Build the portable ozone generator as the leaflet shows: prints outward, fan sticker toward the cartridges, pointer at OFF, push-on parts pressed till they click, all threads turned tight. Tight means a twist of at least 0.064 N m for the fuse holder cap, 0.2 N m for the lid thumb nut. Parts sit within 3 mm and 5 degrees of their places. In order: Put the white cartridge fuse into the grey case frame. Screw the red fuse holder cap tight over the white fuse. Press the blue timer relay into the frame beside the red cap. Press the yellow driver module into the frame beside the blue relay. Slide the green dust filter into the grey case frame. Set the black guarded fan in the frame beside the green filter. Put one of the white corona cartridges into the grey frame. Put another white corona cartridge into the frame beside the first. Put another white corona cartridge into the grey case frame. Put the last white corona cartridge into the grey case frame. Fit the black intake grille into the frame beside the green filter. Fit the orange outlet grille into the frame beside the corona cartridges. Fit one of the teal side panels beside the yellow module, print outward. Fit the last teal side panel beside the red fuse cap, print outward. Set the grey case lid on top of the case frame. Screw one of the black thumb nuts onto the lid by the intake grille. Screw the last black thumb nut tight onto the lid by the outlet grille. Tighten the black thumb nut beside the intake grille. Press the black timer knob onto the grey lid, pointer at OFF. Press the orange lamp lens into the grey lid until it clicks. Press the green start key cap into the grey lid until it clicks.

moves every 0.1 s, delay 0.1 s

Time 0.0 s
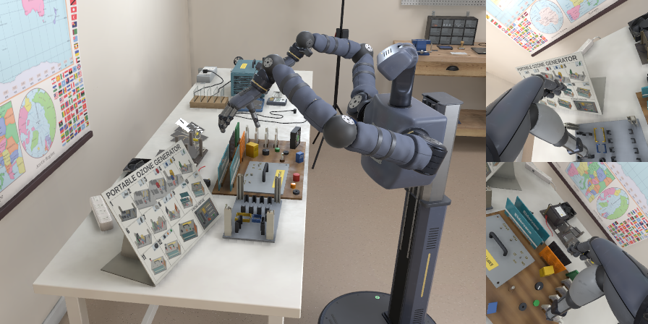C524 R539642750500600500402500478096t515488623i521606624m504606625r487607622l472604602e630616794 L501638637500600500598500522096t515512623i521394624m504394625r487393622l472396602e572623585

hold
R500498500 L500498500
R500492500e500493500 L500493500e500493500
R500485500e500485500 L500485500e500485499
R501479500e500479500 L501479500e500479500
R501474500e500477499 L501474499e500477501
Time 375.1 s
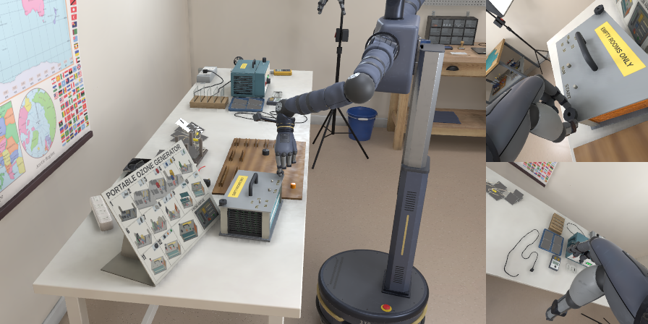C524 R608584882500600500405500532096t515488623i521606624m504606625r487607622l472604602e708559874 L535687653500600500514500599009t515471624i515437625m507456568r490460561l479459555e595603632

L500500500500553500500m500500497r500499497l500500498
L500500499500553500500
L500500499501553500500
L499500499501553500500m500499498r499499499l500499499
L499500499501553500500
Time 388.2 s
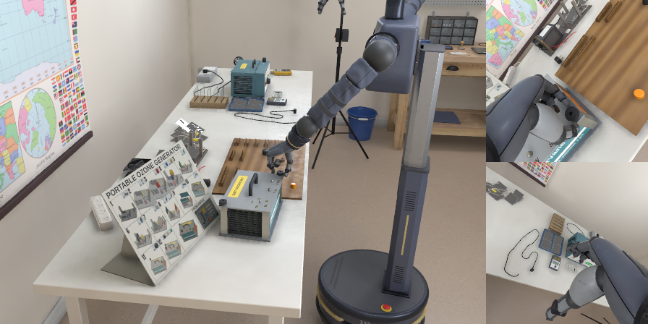C524 R608584882500600500405500532096t515488623i521606624m504606625r487607622l472604602e708559874 L535688653500600501590500457020t515477624i515428626m507456574r490460566l478461559e605580630

L500500501500447500500
L501500502500447500500
R499500500 L502500501499453500500
L503501501499464499500
L502500501499478499500
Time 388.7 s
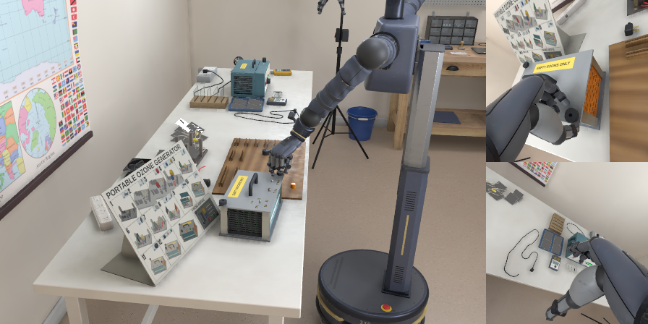C524 R608584882500600500405500532096t515488623i521606624m504606625r487607622l472604602e708559874 L535687653499600501588500547020t515477624i515428626m507456574r490460566l478461559e601578632

L501500501499491499500
hold
hold
R501500501 L500500501
L500500501
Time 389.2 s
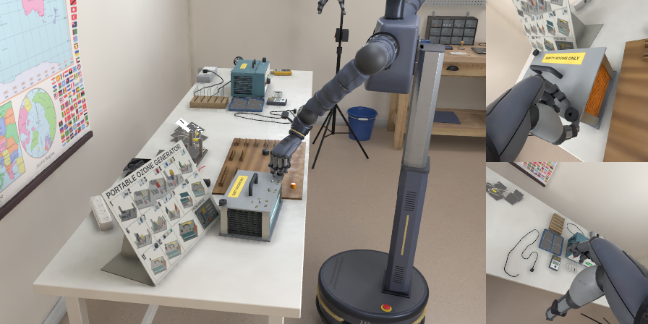C524 R608584882500600500405500532096t515488623i521606624m504606625r487607622l472604602e708559874 L536688653500600500581500559020t515477624i515428626m507456574r490460566l478461559e600582631

Lt500495500i500507500
hold
Lt500495500i500507500
R499500500 Lt500499500i500507500
Lt500501500i500507500
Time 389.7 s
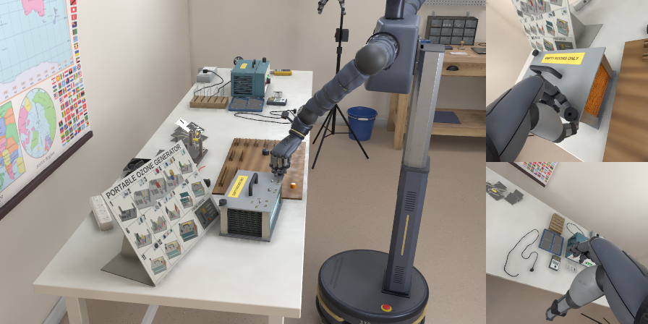C524 R608584882500600500405500532096t515488623i521606624m504606625r487607622l472604602e708559874 L536688653500600500581500559013t515474625i515435626m507456574r490460566l478461559e600583631

Lt501497500i501504499
Lt501491498i501508497m500500498r500500499l501500499
L501500500t501485496i502512495m500500497r500500497l501500497
L501500500500506500500t501484495i502514495e498493502
L500500500500516501500t501484496i503515495m500500497r500500497
L499499500500530501500t501485496m500500497r500500497l501500497
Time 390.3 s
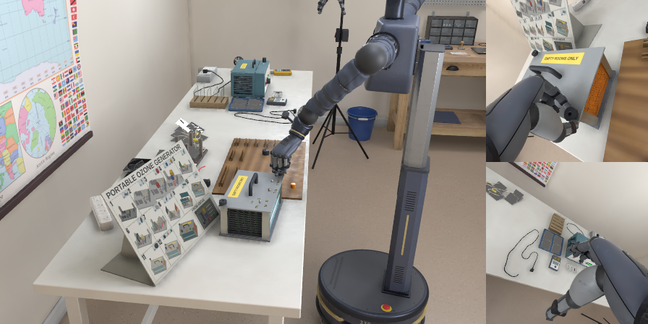C524 R608584882500600500405500532096t515488623i521606624m504606625r487607622l472604602e708559874 L536688653500600500583500556010t515472624i515437625m507456572r490460563l479461557e600581631

L499499500500542500500t500487497i502513496m500500497
L499499500500550500500t501492498i501508498m500500497r500500497
R501500500 L499499501500552500500m500500497r500500497l500499498
L501500500500552500500t501490498i501509498m500500497
L501500500501552500500t501488497i501511497m500500497r499499498l500499498
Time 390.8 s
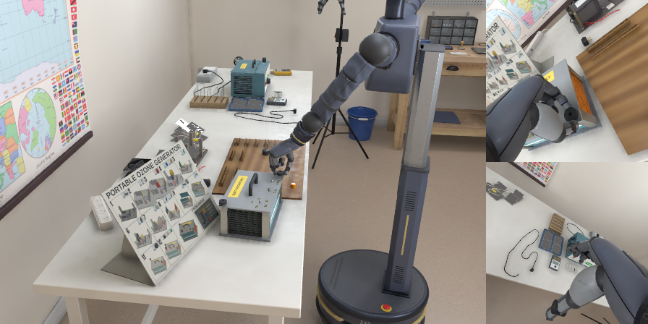C524 R608584882500600500405500532096t515488623i521606624m504606625r487607622l472604602e708559874 L535688653500600500598500483011t515473624i516437626m507456567r491460559l480461554e603575632

R499500499 L501500500501552499500t501488497i502513496m500500497
L500500500500552500500t500488497i502515495r499499498l500499499
L500500500500552500500t500487496i503517494m500499498
L500500499500553500500r500499499l500499499
L501500499500552499500r500498499l500499499
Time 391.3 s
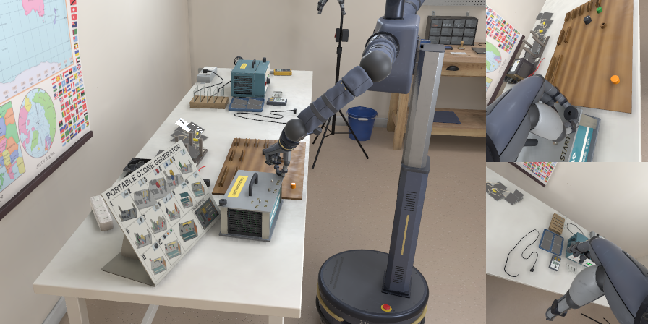C524 R607584882500600500405500532096t515488623i521606624m504606625r487607622l472604602e708559874 L535688653500600500542500409010t515471624i515436626m507455564r490459557l479459552e603589629

L500500499500552499500i503517495
L500500499500552500500
L500500499500552500500
L500500499500552499500
L500500499499552499500t503488497
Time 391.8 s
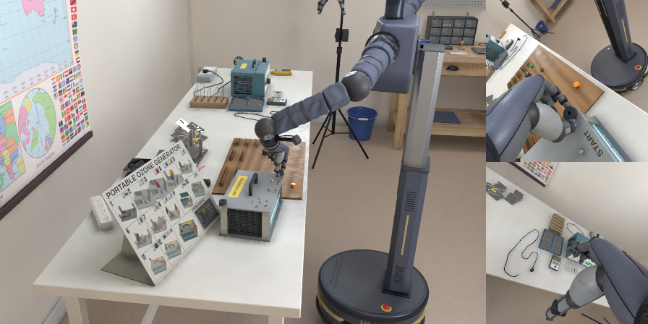C524 R608584882500600500405500532096t515488623i521606624m504606625r487607622l472604602e708559874 L536688653499600500448500414010t513470624i516436626m507455563r490457556l478458551e590606635

L500500499499552500500
L500500499499552500500
R502499499 L499500499499552500500
L499500499499552500500
L499500499499553500500
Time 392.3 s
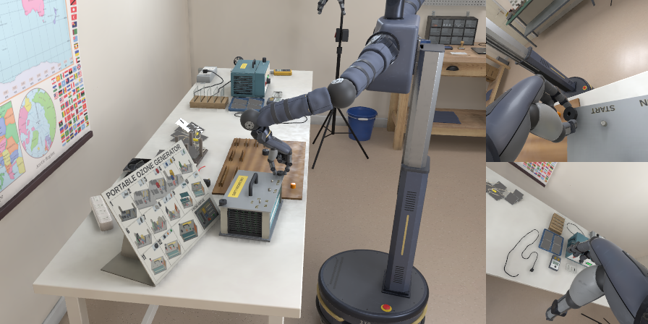C524 R608584882500600500405500532096t515488623i521606624m504606625r487607622l472604602e708559874 L536688654500600501400500494010t513471624i516436626m507455563r490457556l478458551e581613641

L499501499500553500500
L499500499500552500500t504487497
L499500499500552501500
L499501499500552501500
L499501500500552501500t505486496
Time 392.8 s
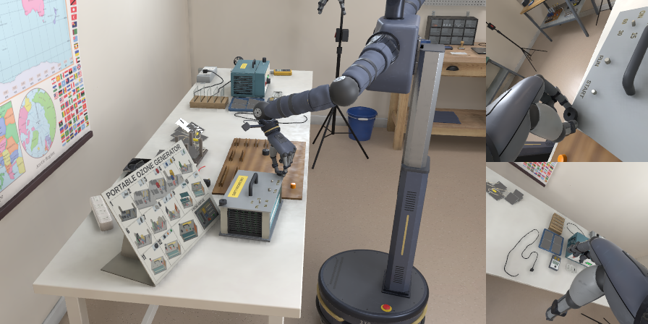C524 R608584882500600500405500532096t515488623i521606624m504606625r487607622l472604602e708559874 L536688653500600500439500579011t513472624i516437626m507455563r490457556l478458551e584610639

L499501500500552500500
L499500500501552500500
L499500500501547500500
L499500501501537501500t503484496i501514495
R499500500 L499500501501530501500
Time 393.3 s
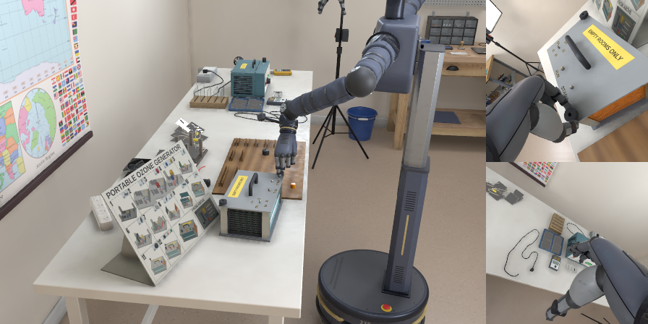C524 R608584882500600500405500532096t515488623i521606624m504606625r487607622l472604602e708559874 L536688653501600500528500596011t516473624i516438626m507455563r490457556l478458551e595599632

L499500501500528500500t502489497i501509497
L500500501500521500500t502493498i501506498
L500500501500510500500t501493498m500501501r500500501l500501501
Lm500501502
hold
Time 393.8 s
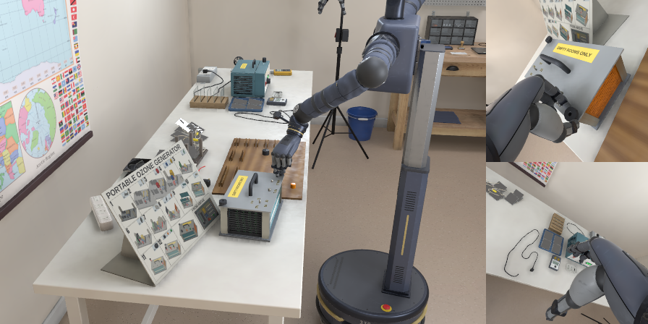C524 R608584882500600500405500532096t515488623i521606624m504606625r487607622l472604602e708559874 L536688653500600499565500576012t517473624i515437626m507455563r490457556l478458551e601592630

R499500500 L500500500
Lt500496499i500504499
L500500500500501500500t501500500i500500501m500500499
L500500500500496500500t500502500i500498500
L500500500500485500500t500503500i500497500
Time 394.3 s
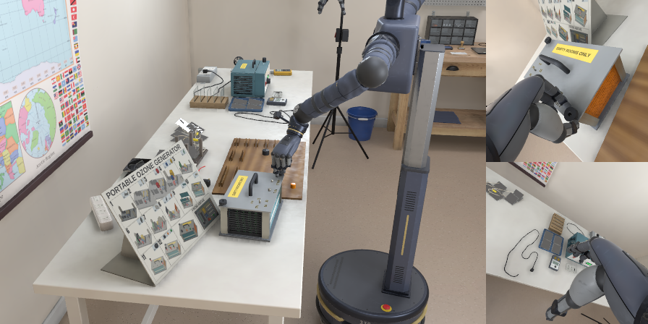C524 R608584882500600500405500532096t515488623i521606624m504606625r487607622l472604602e708559874 L536688653500600500565500576013t516474624i515436626m507456564r490457557l478459552e601592630

L500501500501471500500t500504500i500496499
L499501500500458500500t500504500i500494500m500500502r500501502l500500502
L499500500500450500500t499502500i500495500m500500506r500502504
L500500500500447500500r500500504l501502505e473523514
L501500500500447499500m499500506r500500504l501501503
